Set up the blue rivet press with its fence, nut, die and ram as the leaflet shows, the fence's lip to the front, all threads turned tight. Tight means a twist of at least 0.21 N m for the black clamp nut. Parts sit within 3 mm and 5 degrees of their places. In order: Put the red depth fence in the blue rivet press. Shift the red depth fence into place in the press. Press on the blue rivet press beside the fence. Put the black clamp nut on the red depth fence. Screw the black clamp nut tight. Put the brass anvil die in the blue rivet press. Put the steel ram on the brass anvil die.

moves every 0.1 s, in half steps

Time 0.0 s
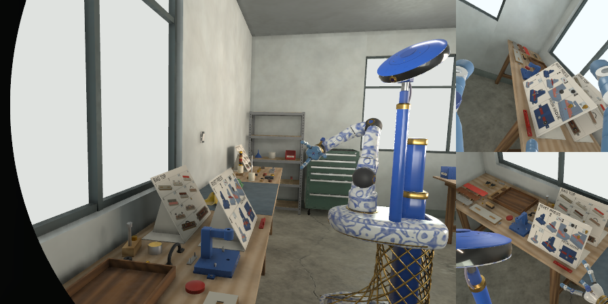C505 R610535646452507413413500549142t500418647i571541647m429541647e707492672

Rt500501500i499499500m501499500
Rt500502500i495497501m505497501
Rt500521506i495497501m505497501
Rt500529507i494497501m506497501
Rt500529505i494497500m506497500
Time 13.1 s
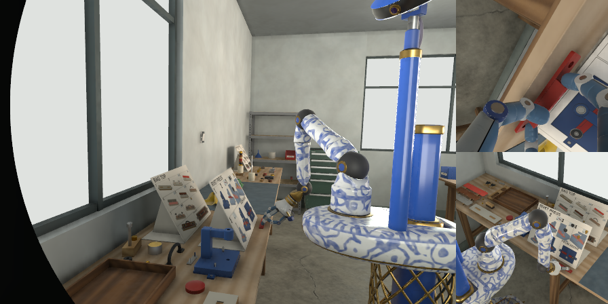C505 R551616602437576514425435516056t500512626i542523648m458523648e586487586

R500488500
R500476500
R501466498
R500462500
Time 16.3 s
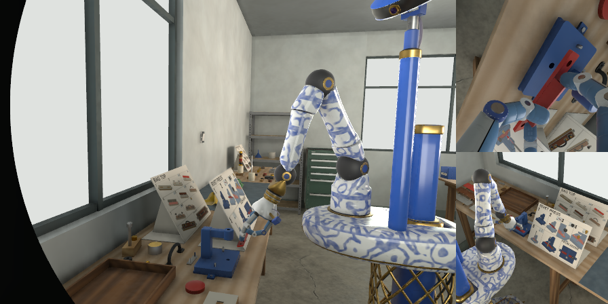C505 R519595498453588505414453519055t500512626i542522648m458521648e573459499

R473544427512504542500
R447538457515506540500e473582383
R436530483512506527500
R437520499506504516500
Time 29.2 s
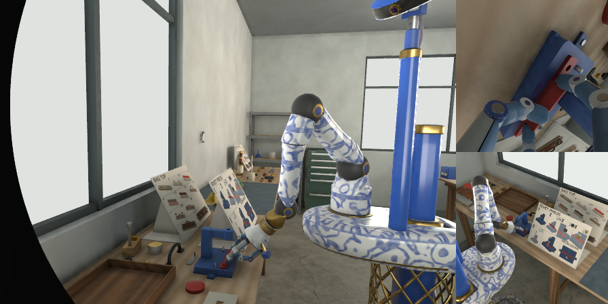C505 R507611494437576513425436516055t500512626i538520650m452521648e558482479

hold
Rt500500499m501493500
Rt500500498i510506500m496503500
Ri511507500m493505499
Ri511507500m491506499
Ri508505499m492505499
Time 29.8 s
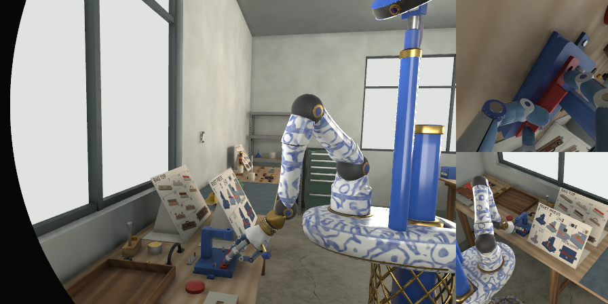C505 R507611494437577513425436515067t500512624i547526650m447525648e558482478

Ri503502498m501502499
Rt500500501i502502498m506501500
hold
Rt500500501i499501498m504500499
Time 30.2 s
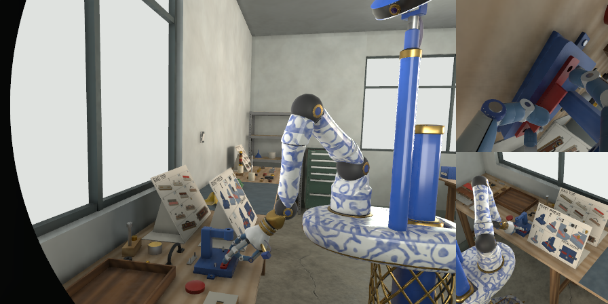C505 R507611494437577513425436516070t500512625i550528648m449527647e558482479

R500500500t500500501m503500499
Rt500500502i498499499
hold
Rm500501500
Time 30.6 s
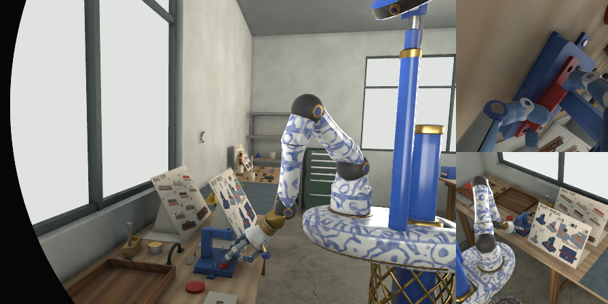C505 R507611494437577513425436516067t500512627i549528647m452527647e558482478

Rt500500498
Rt500500499
R501500503t500500499
R499498506t500500498
R499498508
R499498506499500502500t500500499
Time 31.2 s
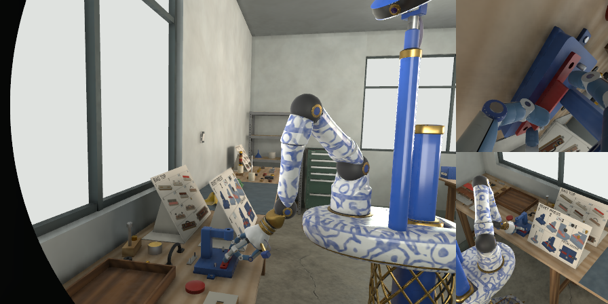C505 R507611495437577513425436516067t500512624i548528647m452528647e557482479

R500500504
R499500502
R500500500
Rt500500501
Ri491495500m509495500
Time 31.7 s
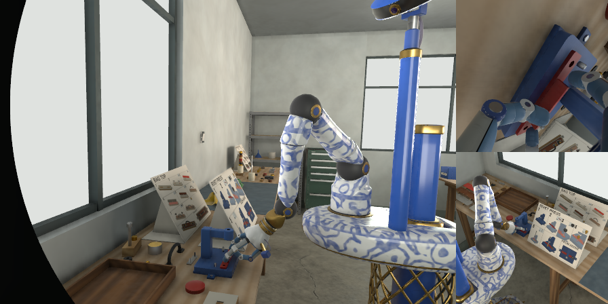C505 R507611496437576513425436516067t500513625i548528647m452528647e557482480

Rt500500501i490494500
Rt500500501i490495500m509495500
Rt500500502i491495500m508495501
Ri490495499
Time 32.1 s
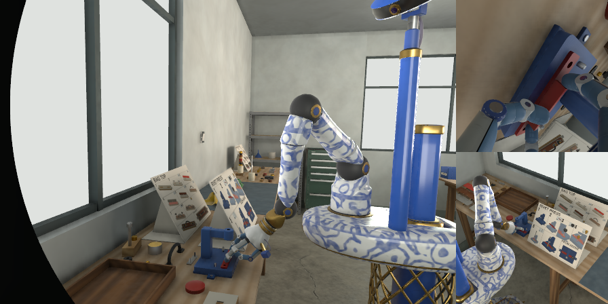C505 R507611496437576513425435516056t500512626i542523647m458524647e557482480

hold
Rt500500498i491497499
Rt500499499m508498499
hold
Rt500500498
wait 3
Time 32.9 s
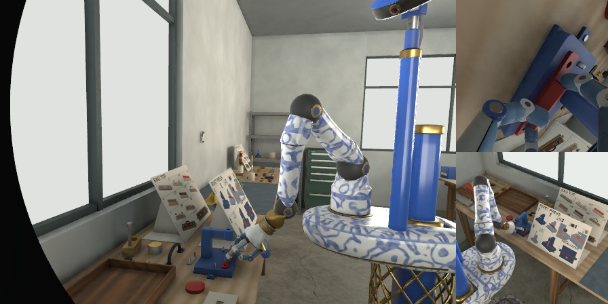C505 R507611496437576513425435516056t500512624i541522647m458523648e557482480

R500494500
R500486500
R498476499
R494468499
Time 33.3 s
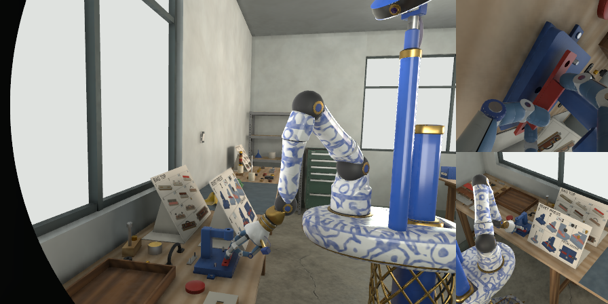C505 R507607496437576513425436516055t500513624i541521647m457523648e559479480

R486470498
R478478499498500499500
R472490503
R472498505
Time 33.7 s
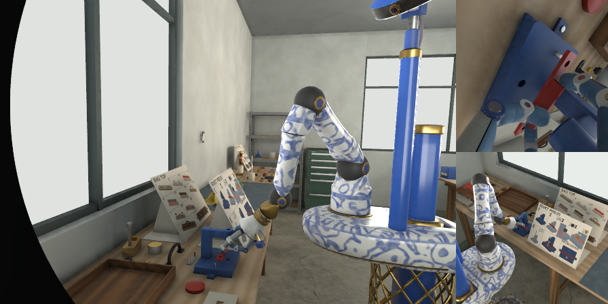C505 R503604496437577512425436517055t500512624i541521647m457523648e561476483

R479504504
R488504503
R495504502
hold
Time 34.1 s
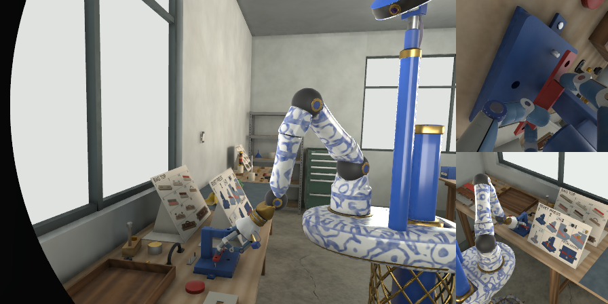C505 R499605496437577512425436516055t500512624i541521647m457523648e559477484

hold
hold
R501500498501502503500
R501502498502504505500e506510476
R500504496502504505500
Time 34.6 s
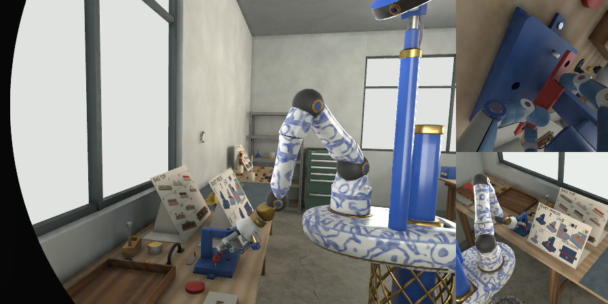C505 R499605496436576514426435517055t500512624i541521647m457523648e559478481

R498504495502504505500
hold
hold
R502500501499500502500
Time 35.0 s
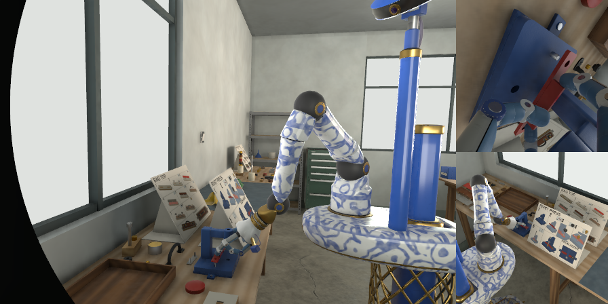C505 R499605496435574516428433518055t500513624i541521647m457523648e560480479

hold
hold
R497500501
hold
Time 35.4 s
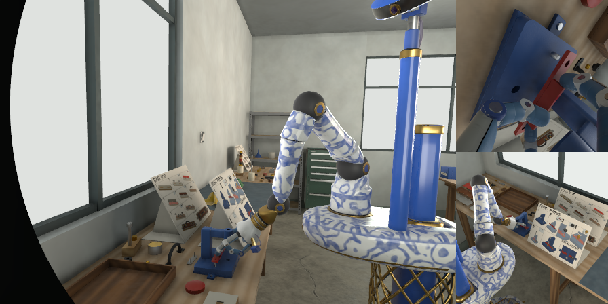C505 R499606496434574515429432518055t500512624i541521647m457523648e559480479

R497502501
R500504500
R500504500
R500504500
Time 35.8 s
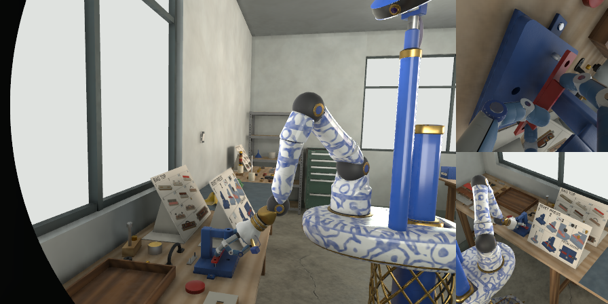C505 R499606496434574515429432518055t500512624i541521647m457523648e558481479

R500504500
R500504500
R502504501
hold
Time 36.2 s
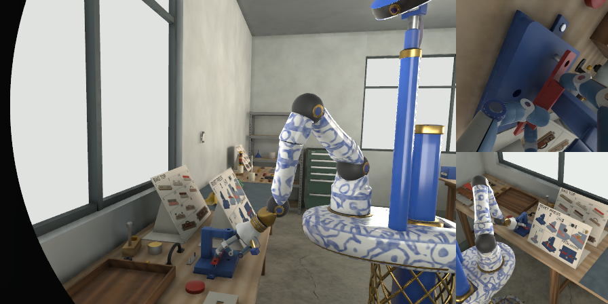C505 R499607496434574515429432518055t500512624i541521647m457522648e558482478

hold
R500498500
hold
hold
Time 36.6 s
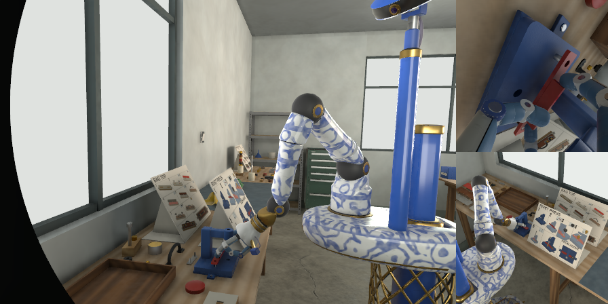C505 R499607496434574515429432518055t500513624i541521647m457522648e558482479

R500502500
R500504500499500502500
R502506501
R502506501
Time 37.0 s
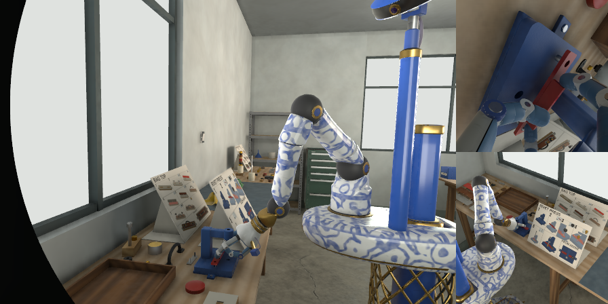C505 R499608496434573515429432518055t500512624i541521647m457522648e557483478

R500508500
R500508500
R500508500
R500506500
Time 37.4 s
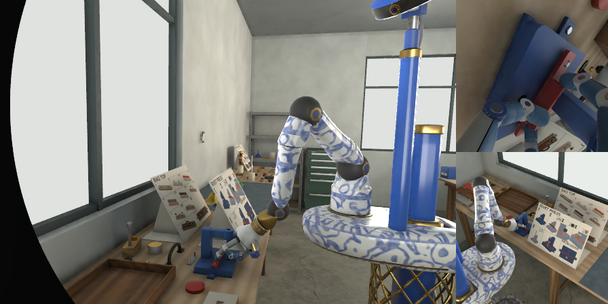C505 R499610496433573515429432518055t500512624i541521647m458523647e556484478

R500504500
hold
hold
Ri508504500m494504500
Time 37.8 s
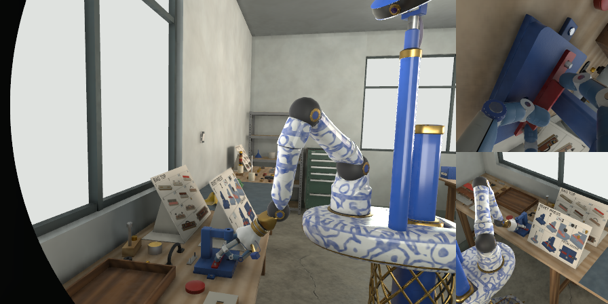C505 R499611496434573515429432518055t500512624i541521647m457523647e556485478

Rt500500501i511506500m489506500
Ri511506500m489506499
Rt500500501i505504499m494504499
Rt500500502i499501500
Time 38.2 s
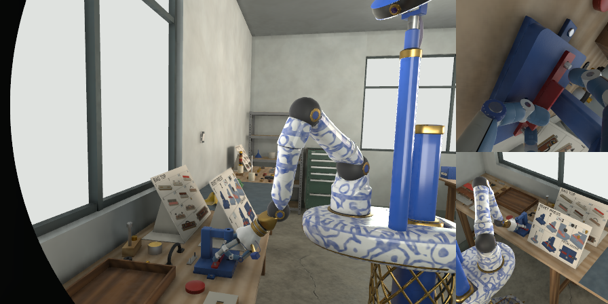C505 R499611495434573515429432518067t500513624i551526647m452526648e556485478

Ri497499500m496504499
Ri497498500m496503499
Rt500500502m496503499
Rt500500501m496502499
Rt500500499i499500500m496501500
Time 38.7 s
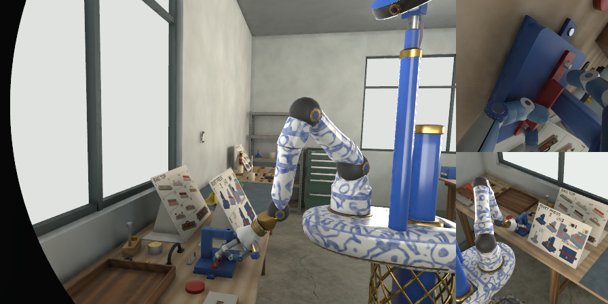C505 R499611496433573515429432518064t500512626i548526647m453526647e556485478

Rt500499499
Rt500499499m496500501
Rt500500498m497499501
R504496500m497498501
R511492500m497498501
R521484498
R529474493m501501500
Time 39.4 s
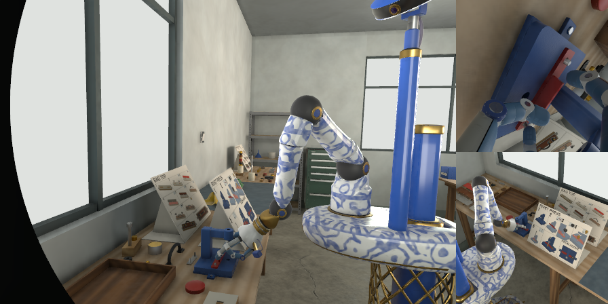C505 R501609495434573515429432518065t500512624i548526647m450524648e558483478

R544462489i499501500m503502499
R554450487
R549432489t500500501
R531416494m500501499
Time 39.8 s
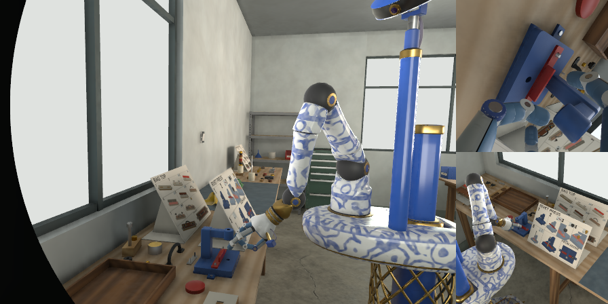C505 R510600493433573515429432518064t500512624i547527647m453526647e569471479

R502402501t500500502
R478398506
R473416508t500500502
R480440506t500500501
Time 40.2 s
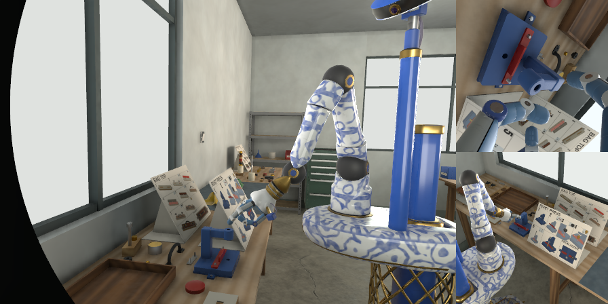C505 R510579493433573515429432518064t500512626i547527647m453527647e585457489

R488468503t500500498
R496490500t500499499
Rt500499499
Rt500500498
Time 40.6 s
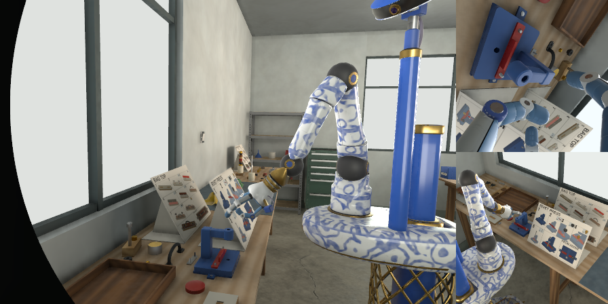C505 R508573494434573515429432518064t500512626i547527647m453527647e588455491

Rt500501498
B501504500
B503511500
B506518500
